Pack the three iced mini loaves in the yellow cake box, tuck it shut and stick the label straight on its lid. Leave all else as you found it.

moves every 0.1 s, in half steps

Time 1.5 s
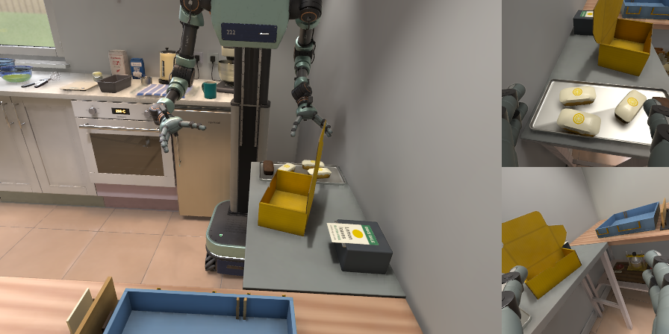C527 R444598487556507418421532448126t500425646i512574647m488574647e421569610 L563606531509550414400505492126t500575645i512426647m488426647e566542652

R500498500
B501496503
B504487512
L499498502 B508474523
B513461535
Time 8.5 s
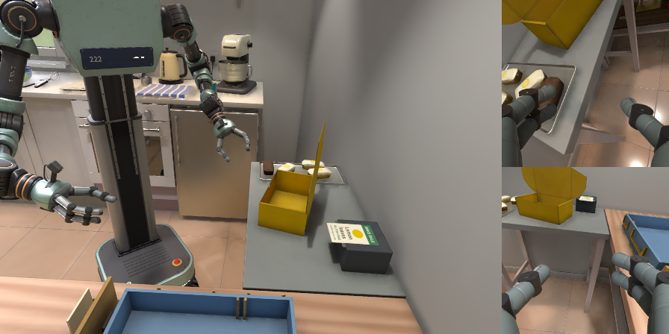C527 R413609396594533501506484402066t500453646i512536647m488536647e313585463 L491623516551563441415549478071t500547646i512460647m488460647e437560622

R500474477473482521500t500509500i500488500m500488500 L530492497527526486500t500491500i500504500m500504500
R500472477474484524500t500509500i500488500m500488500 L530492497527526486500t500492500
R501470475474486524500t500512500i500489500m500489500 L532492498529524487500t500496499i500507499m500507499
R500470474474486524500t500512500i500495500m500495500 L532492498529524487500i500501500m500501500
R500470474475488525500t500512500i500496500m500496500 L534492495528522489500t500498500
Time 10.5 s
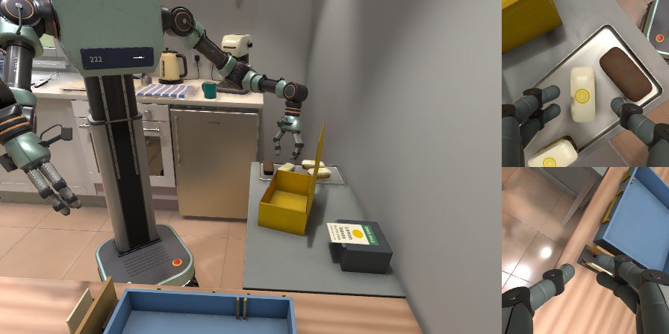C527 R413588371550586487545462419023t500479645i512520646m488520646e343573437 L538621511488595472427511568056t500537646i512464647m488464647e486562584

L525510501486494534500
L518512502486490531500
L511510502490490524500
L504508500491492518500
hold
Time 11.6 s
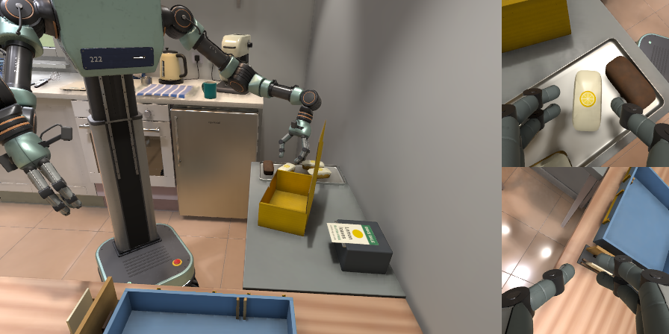C527 R413588371550586487545462419023t500479645i512520646m488520646e343573437 L541624511469587461422500562056t500537646i512464647m488464647e490562572

hold
hold
hold
L496510500
L492524498
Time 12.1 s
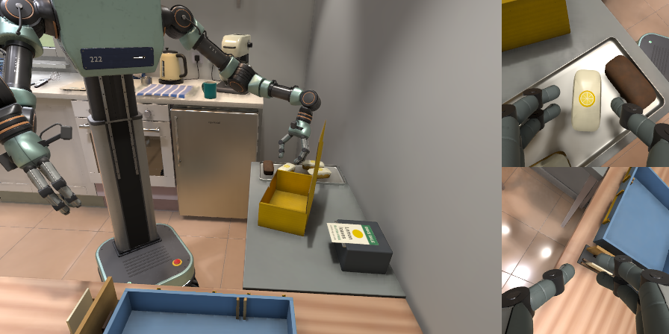C527 R413588371550586487545462419023t500479645i512520646m488520646e343573437 L541625511469587461422500562056t500537646i512464647m488464647e490562572

L490532496
L493532496
L495528497500500500500
L493524496t500496500i500505500m500505500
L495520497t500497499i500502499m500502499
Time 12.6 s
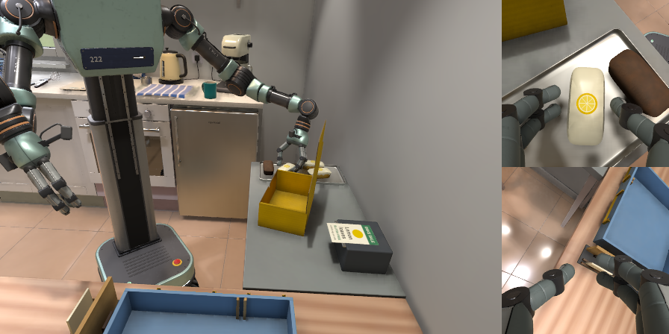C527 R413588371550586487545462419023t500479645i512520646m488520646e343573437 L540634510469586461422500562053t500536646i512466647m488466647e489565568

L496518500t500494499i500505499m500505499
L496510500t500495500i500505500m500505500
L496506500t500496500
Lt500496500i500504500m500504500
Lt500495500i500505500m500505500
Li500505500m500505500
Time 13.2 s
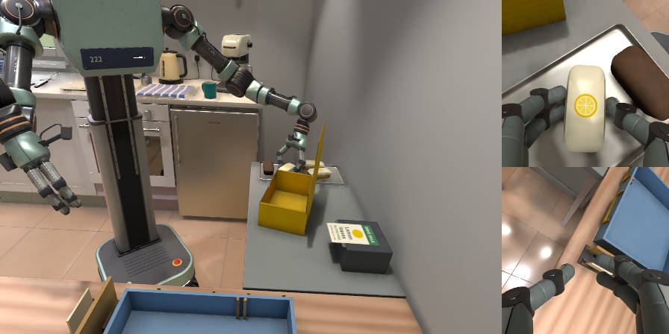C527 R413588371550586487545462419023t500479645i512520646m488520646e343573438 L540636509469587461422500562040t500529645i512472647m488472646e488565566

Lt500501500i500499500m500505500
Lt500498500i500502500m500501500
Lt500494498i500504499m500503499
L499494502t500492498i500505499
L500476504500498500500t500492498i500505499m500504499
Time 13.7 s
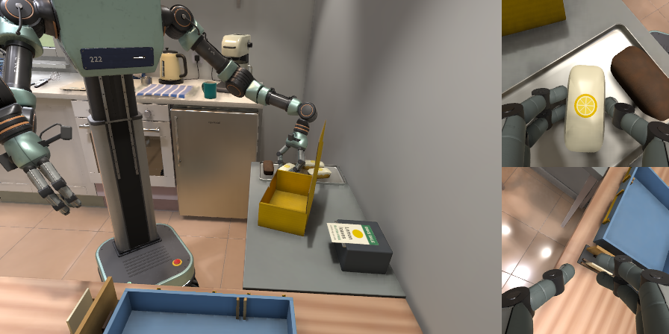C527 R413588371550586487545462419023t500479645i512520646m488520646e343573437 L540636509469587461422500562037t500527645i512473647m488474646e488565566

L501456506500496500500i500506499m500505499
L502442501500482500500t500494499
L501438491500470500500t500495499i500505499
L498440480500462500500i500505499
L494444471500460500500
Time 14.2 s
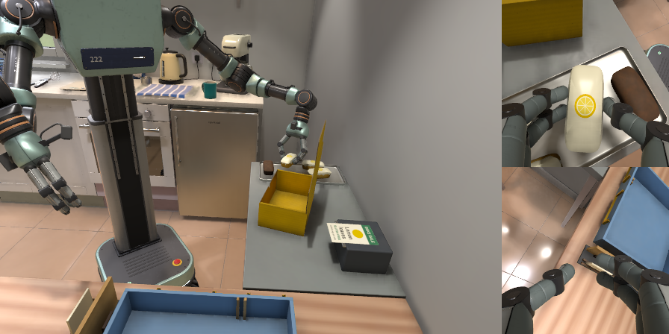C527 R413587371550586487545462419023t500479645i512520646m488520646e343573437 L541625509475587457413500550034t500526645i512474647m488475646e488563577

L492448460497460501500t500494499i500506499m500505499
L490450454497460501500
L489452449500460500500
L488454446500458500500
L486456442498458499500
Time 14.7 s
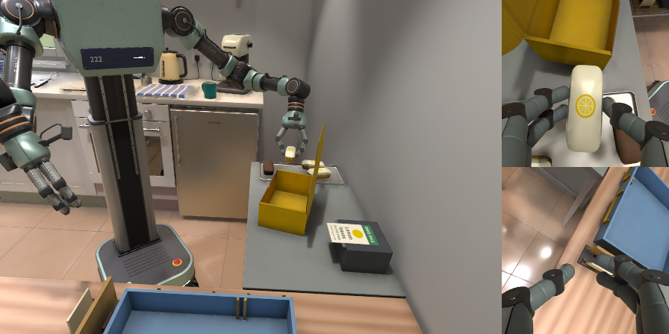C527 R413588371550586487545462419023t500479645i512520646m488520646e343573437 L539612497492587451401500517032t500525645i512475647m488476646e487562582

L483460443500460500500
L477466441499460502500
L474474442499460502500
L475484438498458499500t500494499i500505499m500505499
L480492434500458500500
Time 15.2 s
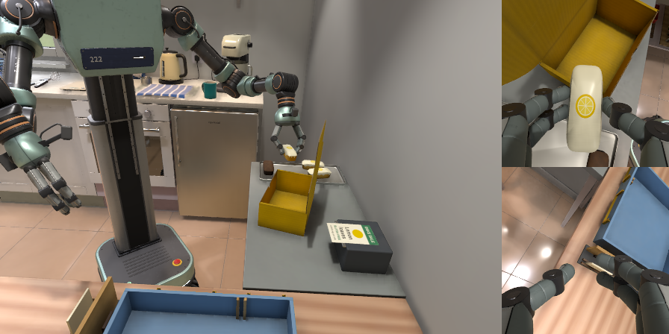C527 R413588371550586487545462419023t500479645i512520646m488520646e343573437 L535604480511587451403500477031t500524645i512476647m488476646e483570572

L483498428500458500500
L487500429500460500500
L489502430501460498500
L490502433501460498500t500496499i500503499m500503499
L490504433500460500500i500504499
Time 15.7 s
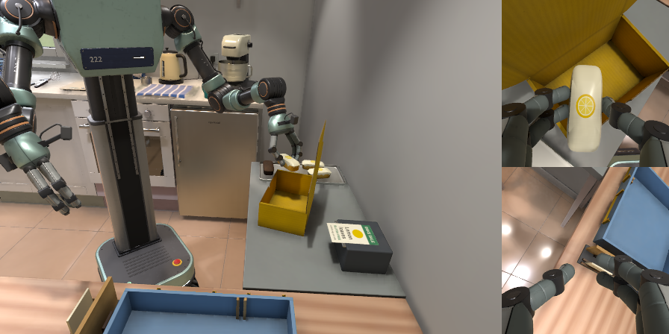C527 R413588371550586487545462419023t500479645i512520646m488520646e343573438 L532605464526587457415500447031t500524645i512476647m488477646e471579547

L491508434500460500500
L492514436500460500500t500495498m500504499
L492518441501460498500i500505499
L493524446501460498500t500494498m500505499
L494530449499460497500
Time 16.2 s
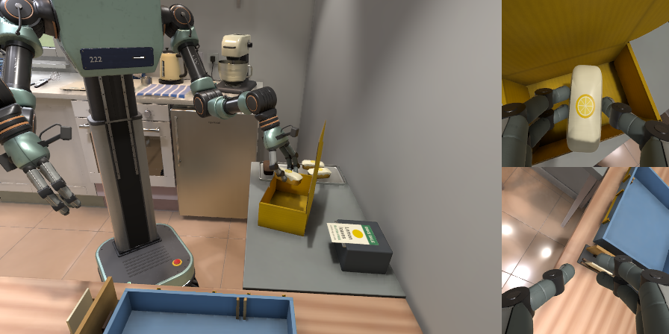C527 R413588371550586487545462419023t500479645i512520646m488520646e343573438 L531609446540587471442500419031t500524645i512476647m488476646e460577525

L495540459498460499500
L497546467500462500500
L498544480500470500500
L498536492500478500500
L497522501t500495499i500504499m500503499
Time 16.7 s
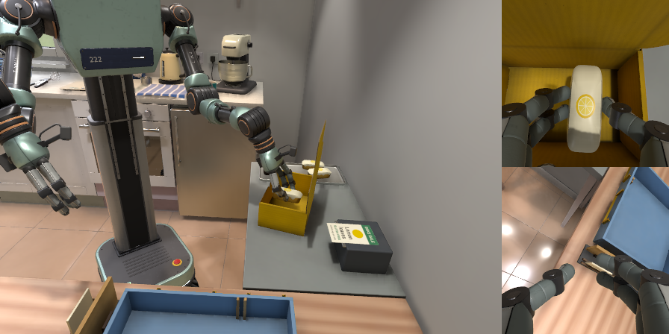C527 R413588371550586487545462419023t500479645i512520646m488520646e343573438 L530621438547587484468500405030t500524645i512476647m488477646e457572514

L499504502498496499500t500496499i500503499
hold
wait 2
R499498502
L501498503
L502498504
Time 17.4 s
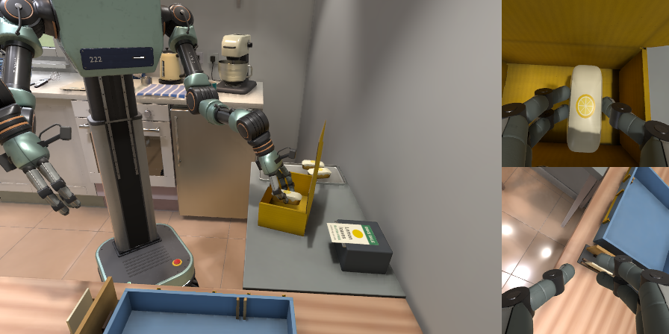C527 R413588371550586487545462419023t500479645i512520646m488520646e343573438 L530622438547587484469500405031t500524645i512476646m488477646e457572513

hold
hold
hold
L499514502
L501532503501500498500
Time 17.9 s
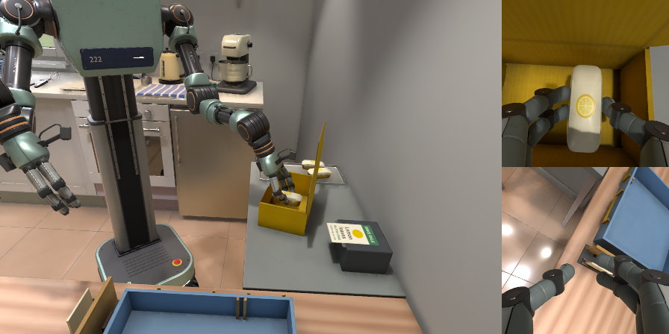C527 R412588371550586487545462419023t500479645i512520646m488520646e343573438 L530624438547587485469500405031t500524645i512476646m488477646e457572513

L501544503
L499546502
L499540502
L498530503
L498524503
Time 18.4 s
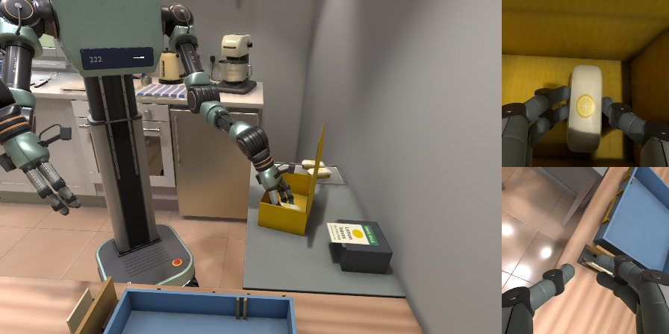C527 R413588371550586487545462419023t500479645i512520646m488520646e343573438 L531634438548587485469500405031t500524645i512476646m488476646e458571513

L498520503t500497500i500503500m500502500
L499510502t500499500i500501500m500501500
L501502503t500501500i500499500m500499500
Lt500502500i500498500m500498500
Lt500503500i500497500m500496500
Lt500504500i500495500m500495500
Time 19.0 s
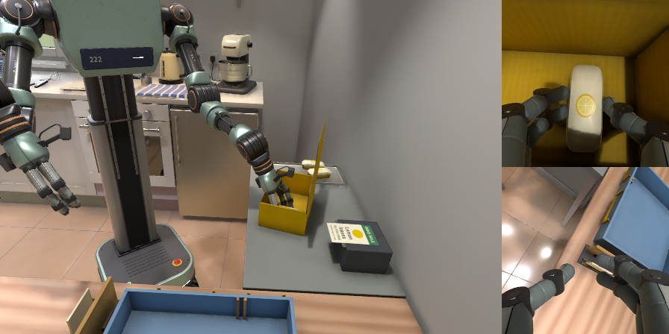C527 R412588371550586487545462419023t500479645i512520646m488520646e343573438 L531637438548586485469500405036t500527646i512474647m488474646e459570512

Lt500505500i500495500m500494500
Lm500494500
Lm500494500
L498482503t500502500
L498460503t500501500
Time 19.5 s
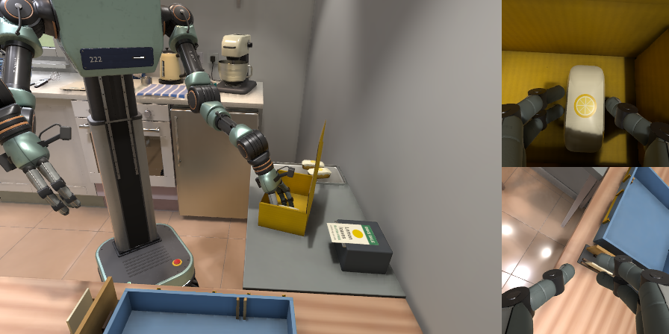C527 R413588371550586487545462419023t500479645i512520646m488520646e343573438 L531637438548587485469500405046t500531646i512469647m488468646e458571512

L501434510m500501501
L505414522
L514412546500498500500m500503500
L524422568t500503500i500497500m500499500
L529440586502498501500t500506500i500495500m500496500
